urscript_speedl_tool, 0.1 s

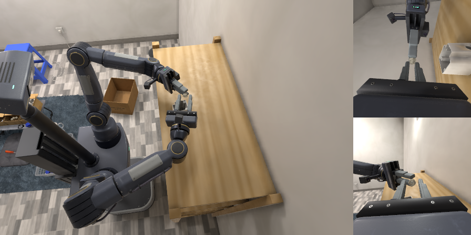R 31 606 435, 14 0 99, 98 -15 -14, 33. L 31 608 468, 66 -13 -74, 17 99 -2, 14. Camera 2034, 0 87 50, 100 0 0

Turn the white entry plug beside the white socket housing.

speedl(in_tool([0.004, -0.004, 0.003, 0.00, 0.00, 0.00]), a=5) # right
rq_move(178) # right
speedl(in_tool([0.000, 0.000, 0.000, 0.00, 0.00, 0.00]), a=5) # left
rq_move(254) # left
